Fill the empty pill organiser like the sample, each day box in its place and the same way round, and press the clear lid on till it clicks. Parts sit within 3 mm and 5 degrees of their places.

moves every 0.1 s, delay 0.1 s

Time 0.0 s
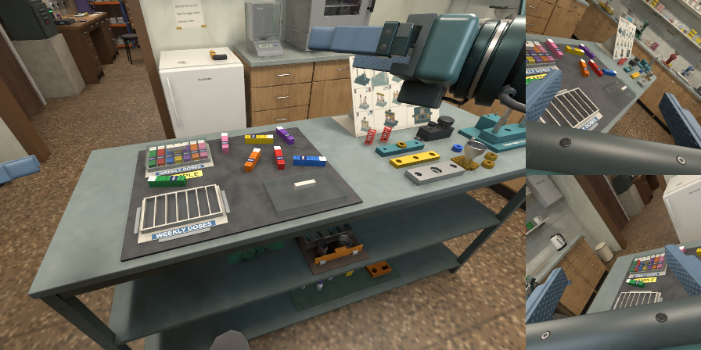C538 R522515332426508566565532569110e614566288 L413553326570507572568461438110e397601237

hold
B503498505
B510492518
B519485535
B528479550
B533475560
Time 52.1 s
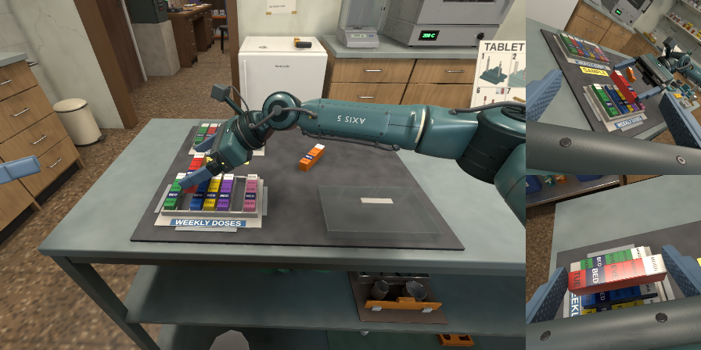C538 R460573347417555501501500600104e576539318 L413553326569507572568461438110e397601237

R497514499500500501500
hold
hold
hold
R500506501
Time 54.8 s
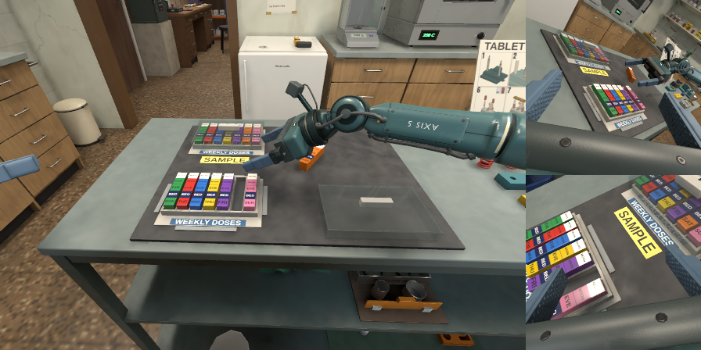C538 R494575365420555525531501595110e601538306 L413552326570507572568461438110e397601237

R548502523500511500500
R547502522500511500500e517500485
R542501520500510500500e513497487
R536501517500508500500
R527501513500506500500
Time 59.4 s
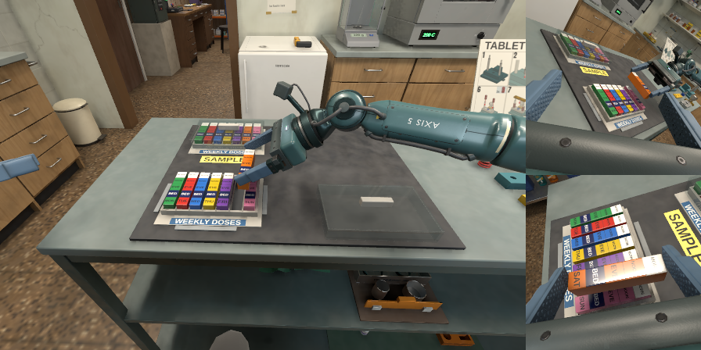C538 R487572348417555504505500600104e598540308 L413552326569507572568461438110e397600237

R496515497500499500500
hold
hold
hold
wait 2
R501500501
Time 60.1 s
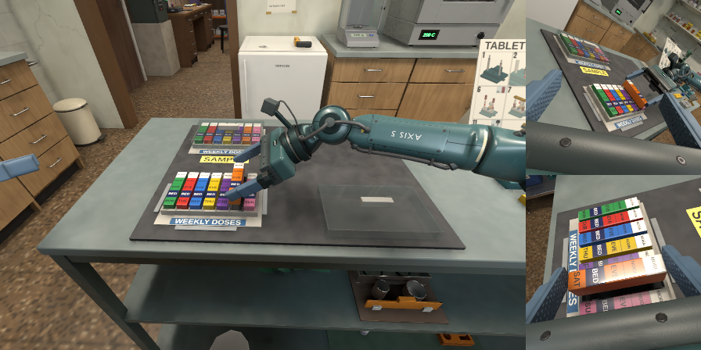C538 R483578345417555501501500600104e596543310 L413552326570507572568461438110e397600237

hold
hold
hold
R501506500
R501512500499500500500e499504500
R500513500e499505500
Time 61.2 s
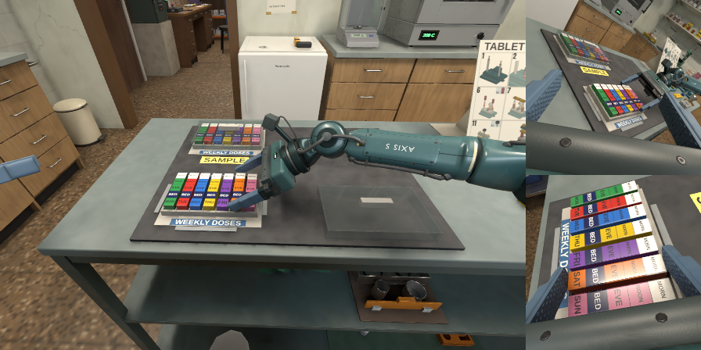C538 R484585346417555500501501600105e595546310 L413553326569507572568461438110e397601237

hold
hold
hold
R503483499
R508468499
R524470496
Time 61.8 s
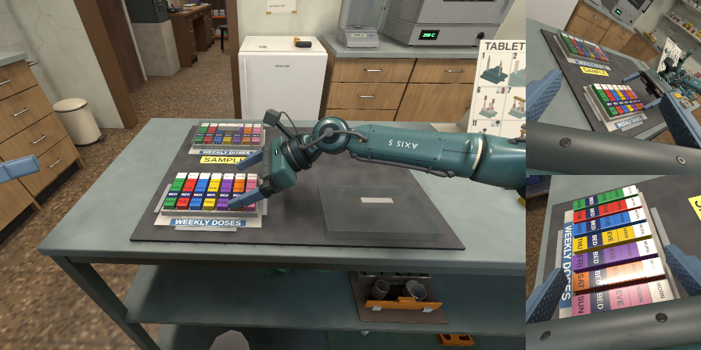C538 R484583345417555500501501600110e596545309 L413552326570507572568461438110e397601236

R540481493500500499460
R550491491500500499460
R554497490500499499460
R555500490500499499460
R555500490500500499460e531498463
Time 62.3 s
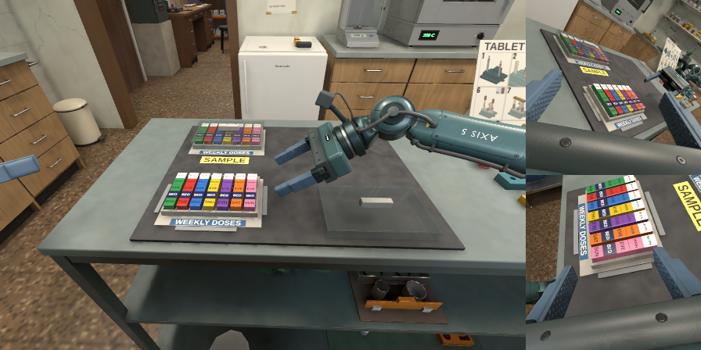C538 R509573342417556501501500600082e612542297 L413552326570506572568461438110e397601237

R555500490500500499467e528495462
R555499490
R555500490
R554500490500500499500
R550500491
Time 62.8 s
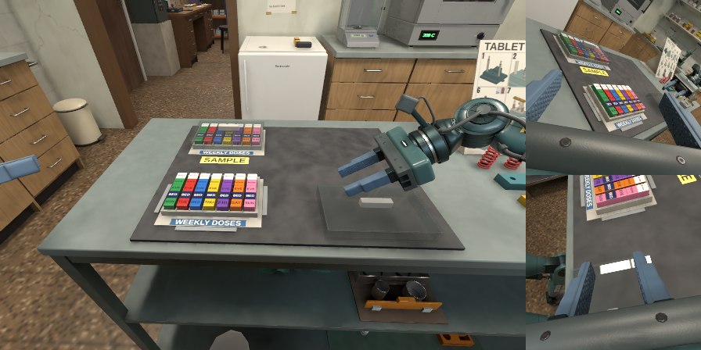C538 R540573337418557501501500600044e627541276 L413553326570506572568461438110e397601237

R543500493500500499500
R533500495
R522500496
R511500498
hold
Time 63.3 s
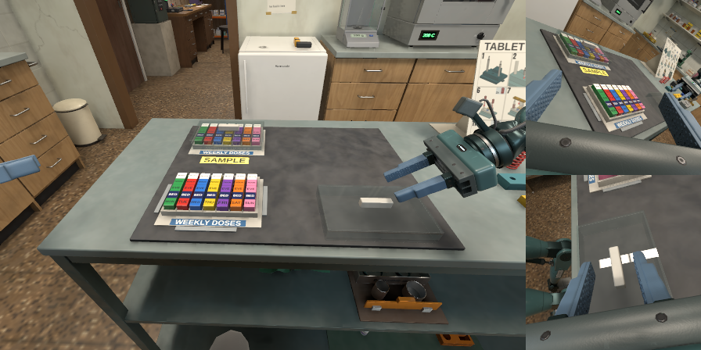C538 R558572334418558501501500600044e632540263 L413553326570507572568461438110e397601237

hold
R500500500
R498501500500500499483
R490507500
R481512501
R482516501
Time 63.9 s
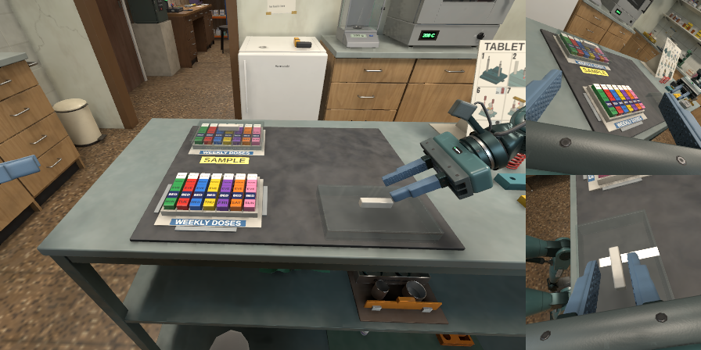C538 R556575334419559501501500600028e632540264 L413553326569507572568461438110e397601237

R487517500
R494516500
R498514500
R500509500
hold
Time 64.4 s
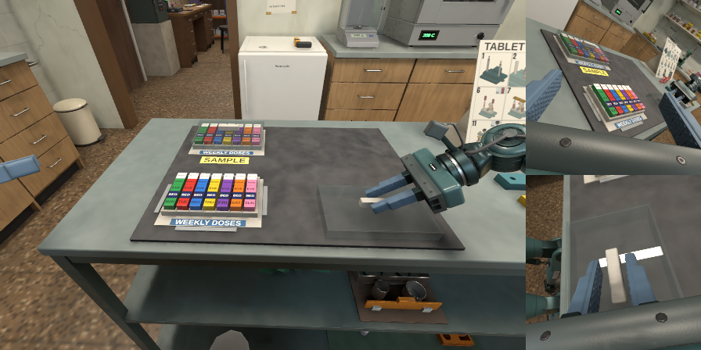C538 R551583334419558501501500600027e631542267 L413553326569507572568461438110e397601237

hold
R500501500500499500473
hold
hold
hold
hold
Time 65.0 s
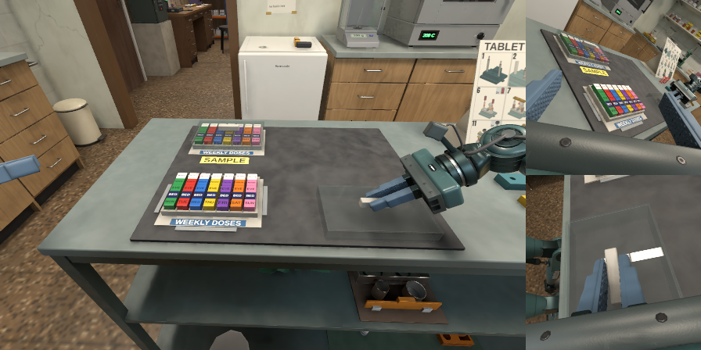C538 R551583334419558501501500600014e631542267 L413553326570507572568461438110e397601237

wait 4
R499486500
R495472501
R481469503
R465477506
R455487508e489497529
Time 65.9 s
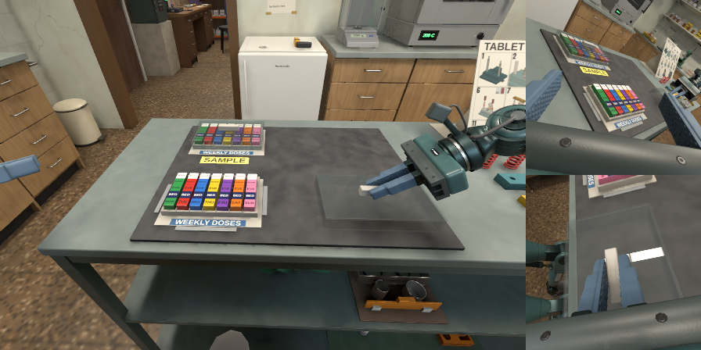C538 R549575334419559501501500600014e630541269 L413552326570507572568461438110e397601237

R450495508e485497533
R449499508e482499534
R449500509e479499535
R449499509
R449499509500500501500
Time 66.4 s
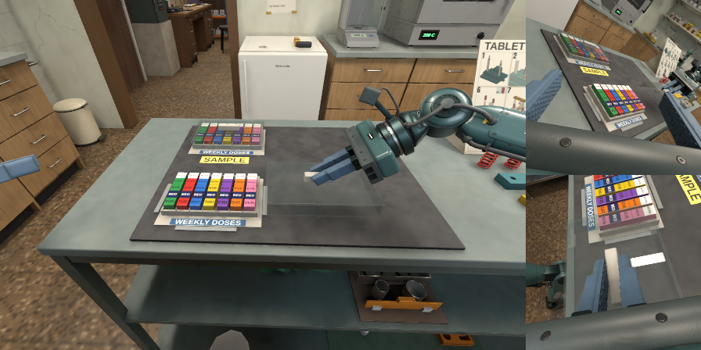C538 R520570338419559500500500600014e620540287 L413552326569507572568461438110e397600237

R449499508
R449499508
R449499509
R449500509
R451500509e461494524
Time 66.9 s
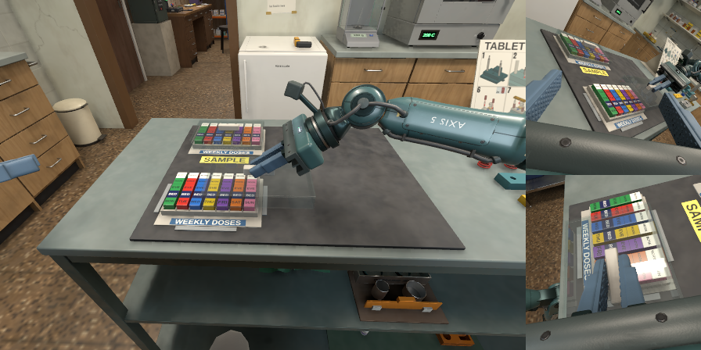C538 R491570342419558500500500600014e602539306 L413552326569507572568461438110e397600237

R455501508e462494520
R467507506e470499514
R480512504501500501500
R491509502
hold
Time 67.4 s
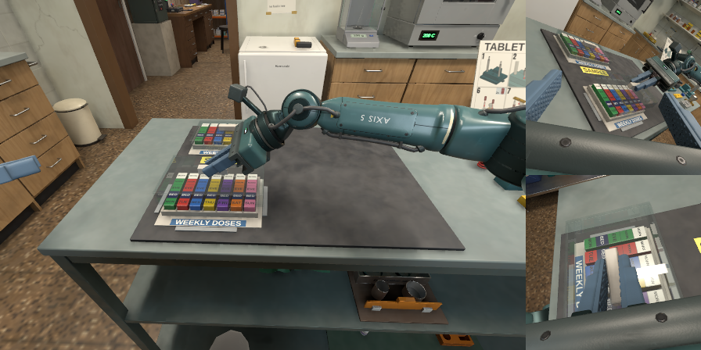C538 R470573345419558500500500600014e584539315 L413553326569507572568461438110e397601236

hold
hold
R500507501500500499500
R500513501
R500514500500501499500
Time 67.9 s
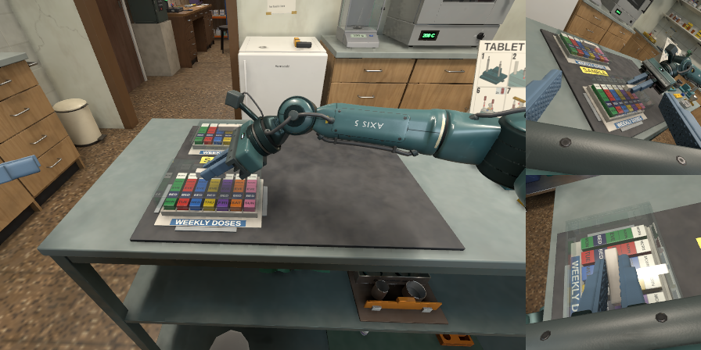C538 R470576346419558500500499600014e583540315 L413553326569507572568461438110e397601237

R500511500
R500510500500500500500
R500510500
R500506500
hold
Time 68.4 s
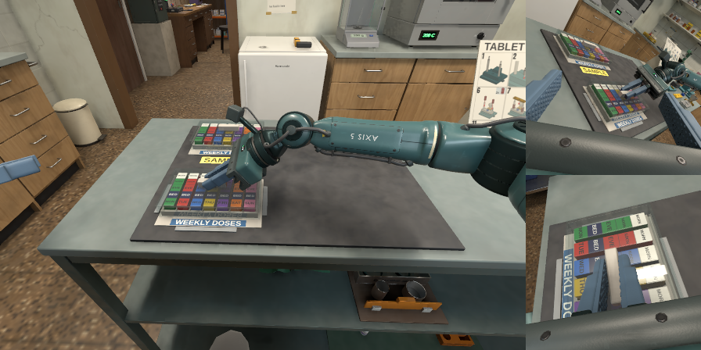C538 R469582346419558501501500600014e583543315 L413553326569507572568461438110e397601237

hold
R500505500
R500508500
R500513500
R501517500
R501521500
R501524500
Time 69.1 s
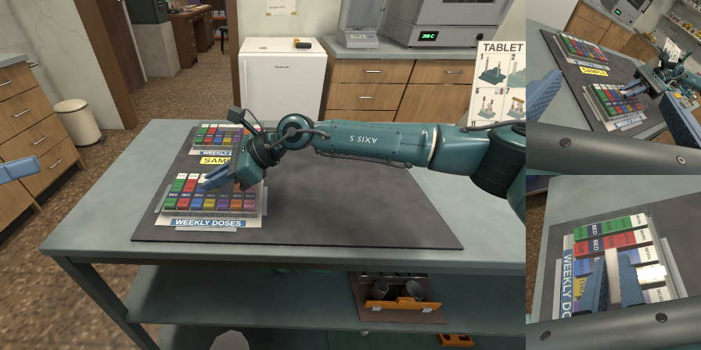C538 R469582346418557501501499600014e583544316 L413553326569506572568461438110e397601237

hold
hold
R500517500
R500510500
R500505500
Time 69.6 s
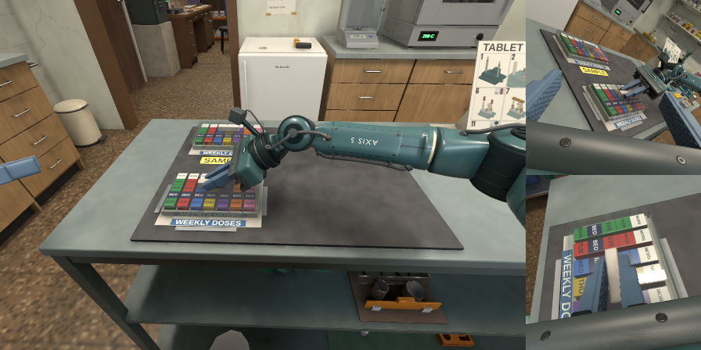C538 R469582346417556501501499600014e583545316 L413553326569506572568461438110e397601237

R500500499
R500497499
R500496500
R501496500
hold
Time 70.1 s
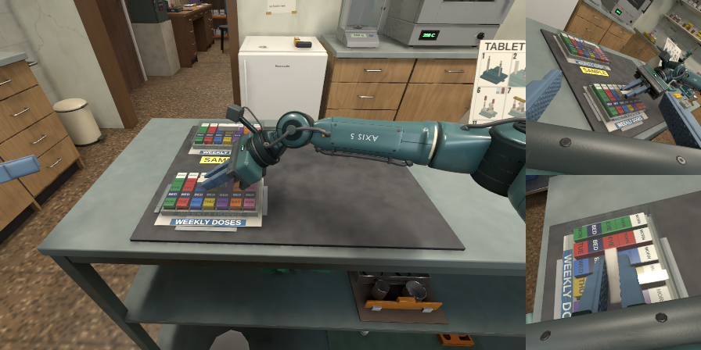C538 R469582346419558501501500600014e583543315 L413553326570507572568461438110e397601237

hold
R500498500
hold
R500499500
R500502500
R500505500500500500530
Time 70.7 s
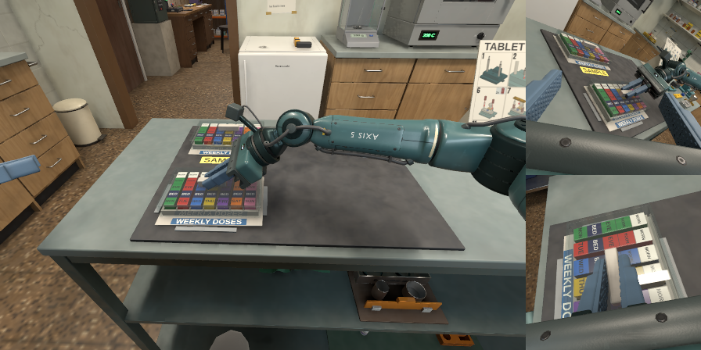C538 R470581346419559501501499600014e583542315 L413553326570507572568461438110e397601237

R500505500500500500500
hold
hold
hold
hold
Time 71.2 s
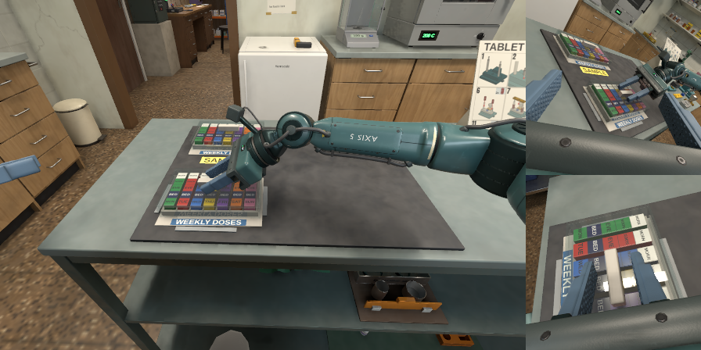C538 R469582346419558501501499600043e583543315 L413553326569507572568461438110e397601237

R501502499
R502489499
R504474500500500499536
R513464500
R524464499500500500500e520480491
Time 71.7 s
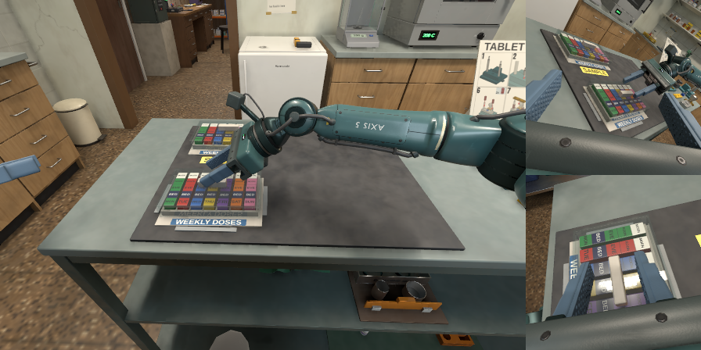C538 R471574346419559501501499600051e584540315 L413553326570506572568461438110e397601237

R535469498e529487486
R542475498e532495483
R543479499e530496482
R539481499
R531485499
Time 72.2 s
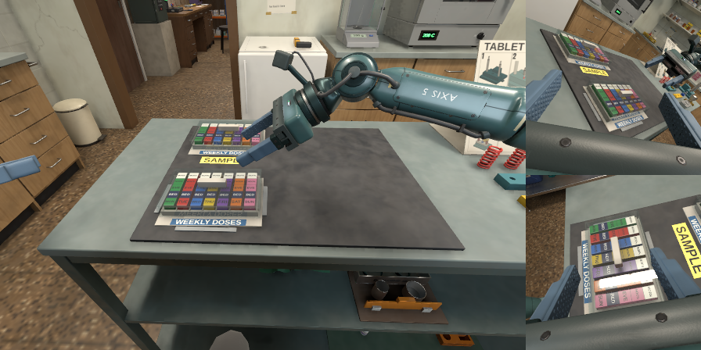C538 R492559346419559501501499600079e599534307 L413553326570507572568461438110e397601237

R522490500
R511495500
hold
R500500500
hold
R498502500500500500460
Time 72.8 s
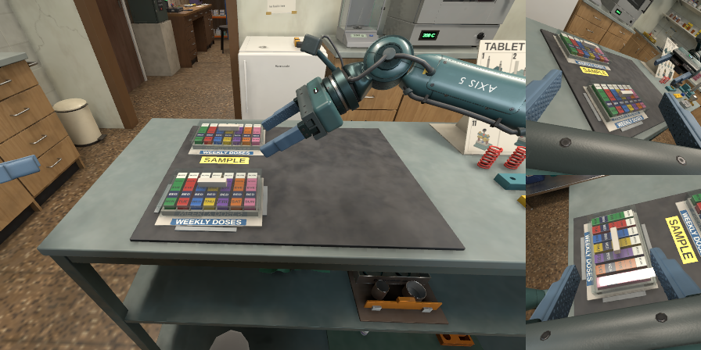C538 R500554345419559501501499600079e606533303 L413553326570507572568461438110e397601237

R488509501500500500460
R477517501500500499460
R466523501500500499466
R460527501
R458529501
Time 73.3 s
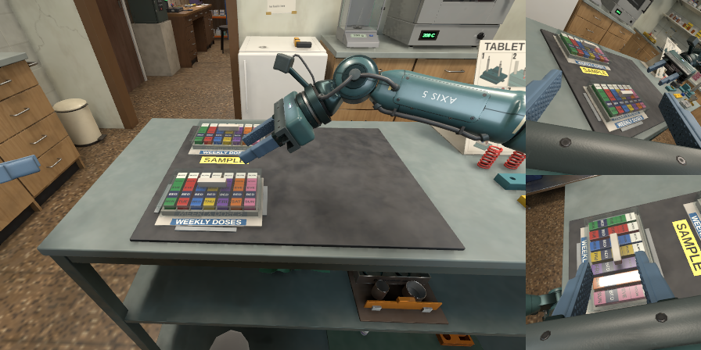C538 R488563346420559501500499600044e599535307 L413553326569507572568461438110e397601237

R459529501500500499488e467503517
R467528500
R476526500
R488523501
R496517501
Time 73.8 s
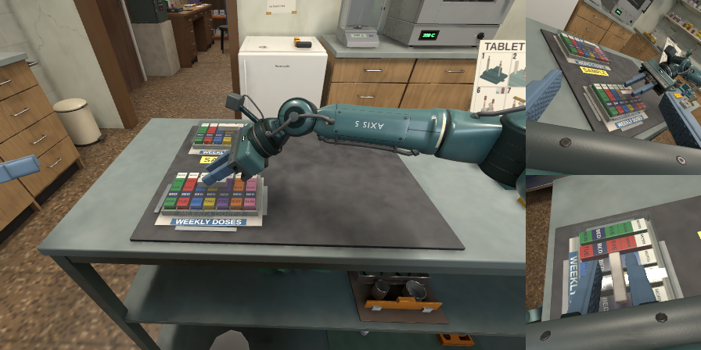C538 R470578345420560500500500600027e584539315 L413552326569507572568461438110e397601237

R500510500
hold
hold
R500501500500500500473
hold
hold
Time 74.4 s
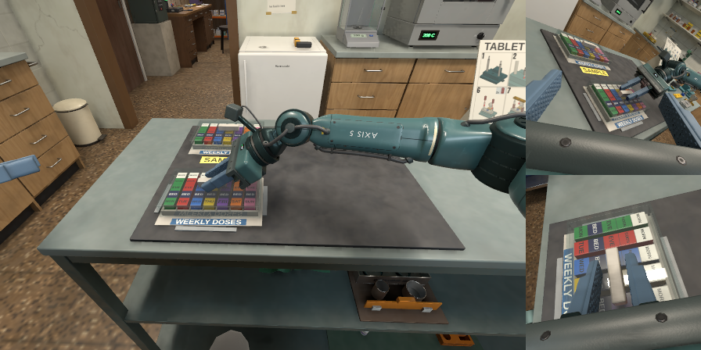C538 R470581346420560501500499600027e583541316 L413552326569507572568461438110e397601237

hold
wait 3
R499500500
R498500500
R498502500500500500500
R499503501500500501500
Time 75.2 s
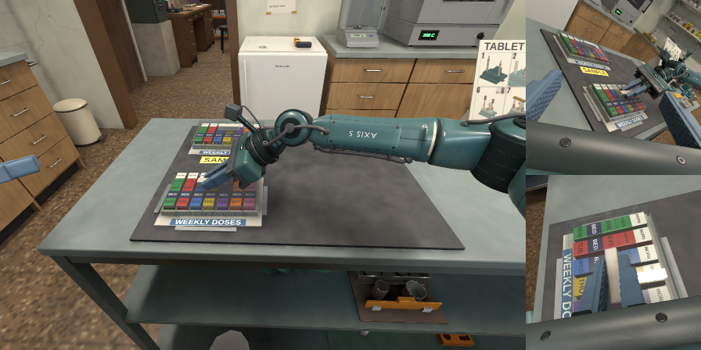C538 R469581346420560501500499600014e582541316 L413552326570507572568461438110e397601237

R500503501
hold
hold
R500502500501500500530
hold
hold
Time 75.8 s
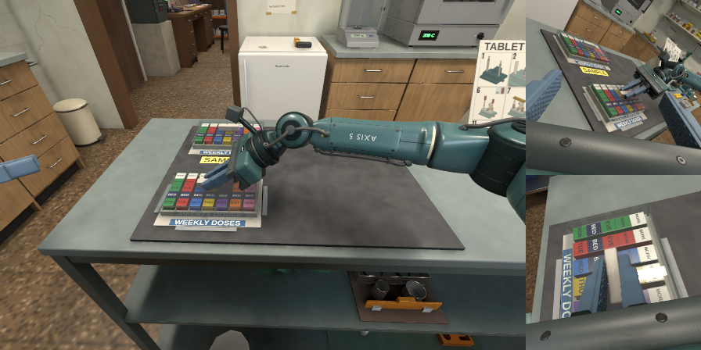C538 R469582346419558500500499600020e583543316 L413552326570507572568461438110e397601237

R500502501500501499500
hold
R500502500
R501494500
R501479500
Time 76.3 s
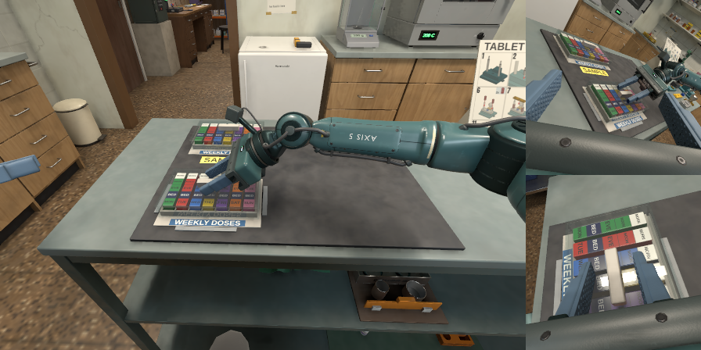C538 R469582346419559501501500600044e583543316 L413552326570507572568461438110e397601237

R507466500501500500536
R518463499
R530466499
R540471499
R543476499
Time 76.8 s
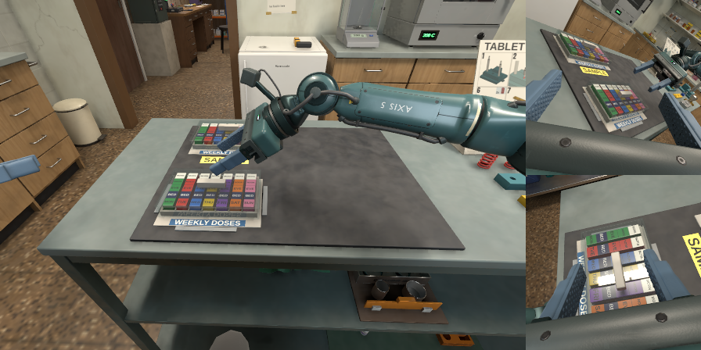C538 R479565346419559502501499600070e590535313 L413552326570506572568461438110e397601237

R541479499
R535483499
R527487499
R516492500e510496492
R506497500
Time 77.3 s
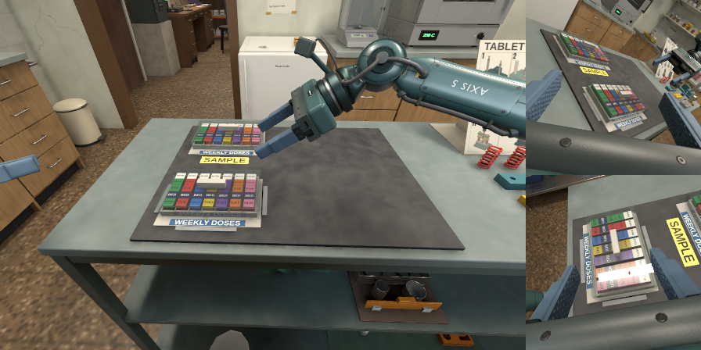C538 R498555346419559502501499600080e604534304 L413552326570507572568461438110e397601237

R501500500
hold
hold
hold
hold
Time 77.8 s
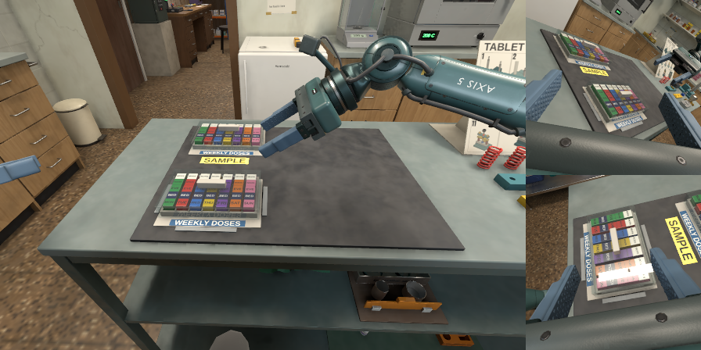C538 R499555345419559501501499600080e605533303 L413553326570507572568461438110e397601237

hold
hold
hold
hold
hold
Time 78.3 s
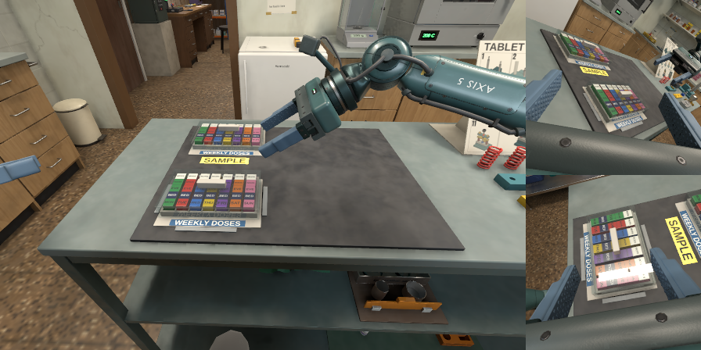C538 R499555345419559501501499600080e605533303 L413553326570507572568461438110e397601237

done
